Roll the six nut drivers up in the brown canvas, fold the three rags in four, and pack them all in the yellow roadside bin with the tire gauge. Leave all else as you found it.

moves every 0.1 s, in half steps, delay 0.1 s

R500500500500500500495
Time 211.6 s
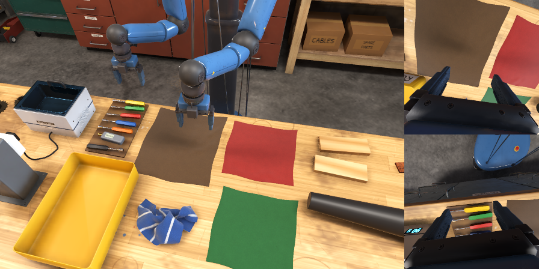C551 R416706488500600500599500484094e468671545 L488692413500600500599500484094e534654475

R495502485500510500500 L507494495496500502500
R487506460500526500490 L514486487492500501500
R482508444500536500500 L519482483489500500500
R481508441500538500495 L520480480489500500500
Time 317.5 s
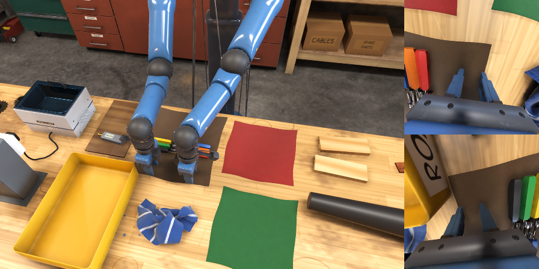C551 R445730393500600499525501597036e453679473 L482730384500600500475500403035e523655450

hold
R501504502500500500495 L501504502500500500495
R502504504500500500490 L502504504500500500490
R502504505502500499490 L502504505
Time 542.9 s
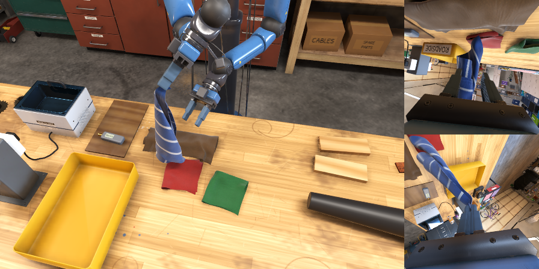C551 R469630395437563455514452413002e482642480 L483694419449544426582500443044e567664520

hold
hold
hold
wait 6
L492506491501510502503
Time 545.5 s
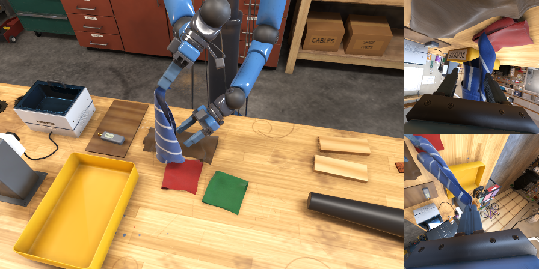C551 R469630395437563455514452413002e482642480 L475701406418539458546500411058e557662501

hold
hold
hold
hold
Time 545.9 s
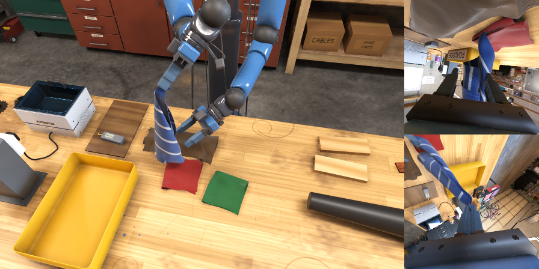C551 R469630395437563455514452413002e482642480 L475701406418539458546500411058e557662501

hold
hold
hold
L486502493500500500492
L473504488
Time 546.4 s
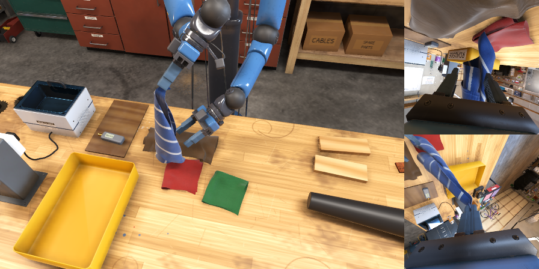C551 R469630395437563455514452413002e482642480 L473701405418539457546500411058e557662500

L471504489
L478504490
L483504490
L483504492
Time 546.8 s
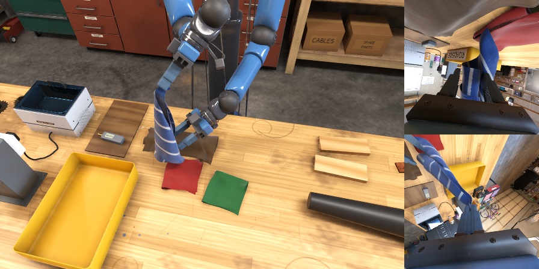C551 R469630395437563455514452413002e482642480 L468702403418539458546500411050e553661496

L483504490
L483504490
L481504491
L483504492
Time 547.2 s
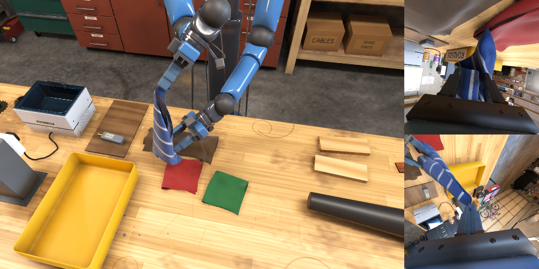C551 R469630395437563455514452413002e482642480 L464703401418539458546500411050e551659493

L489502496
hold
hold
hold
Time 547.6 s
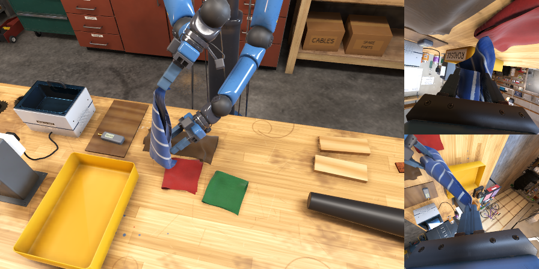C551 R469630395437563455514452413002e482642480 L463704400418539457546500411050e550659491

hold
hold
hold
hold
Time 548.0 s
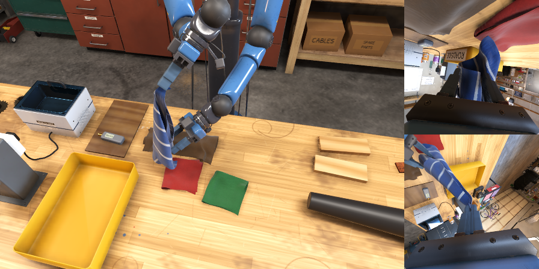C551 R469630395437563455514452413002e482642480 L463704400418539458546500411050e550659492

hold
hold
hold
hold
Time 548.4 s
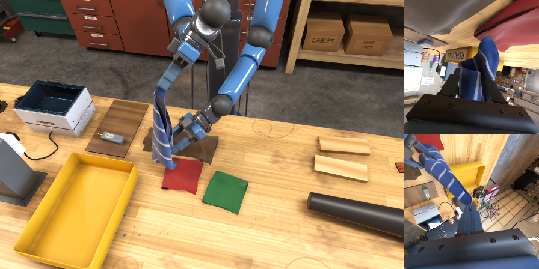C551 R469630395437563455514452413002e482642480 L463704400418539458546500411050e550659492

hold
hold
hold
hold
hold
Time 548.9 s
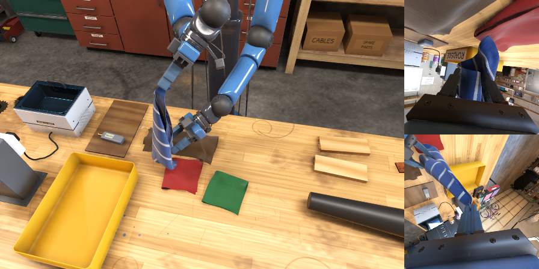C551 R469630395437563455514452413002e482642480 L463704400418539458546500411050e550659492

hold
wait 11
L500498500500500500505
L497498503
L497500508500500500510
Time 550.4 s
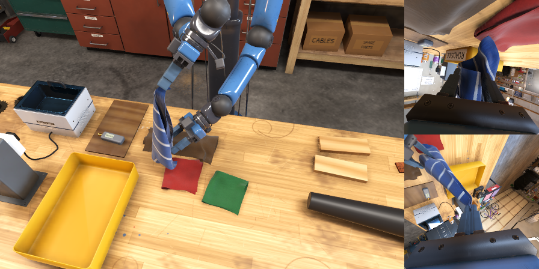C551 R469630395437563455514452413002e482642480 L463704400418539458546500411050e550659492

L496500511
L495498509
hold
L498500501
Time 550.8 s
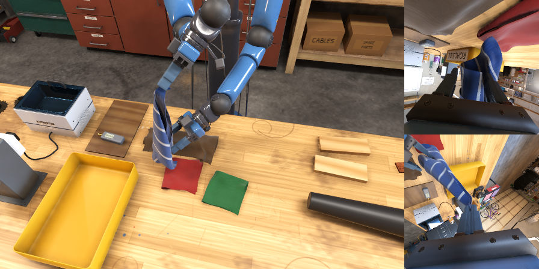C551 R469630395437563455514452413002e482642480 L462704402418539458546500411060e550659493

L497500499
L494500496
L491500495
L492500497
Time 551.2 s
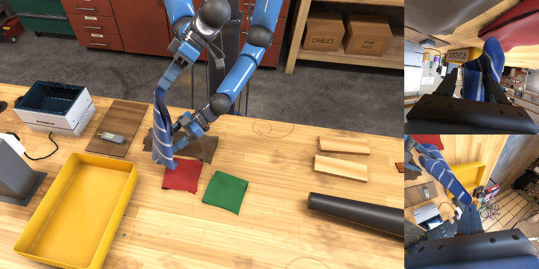C551 R469630395437563455514452413002e482642480 L461704402418539458546501411060e549659492

L492500497
L492500497
hold
hold
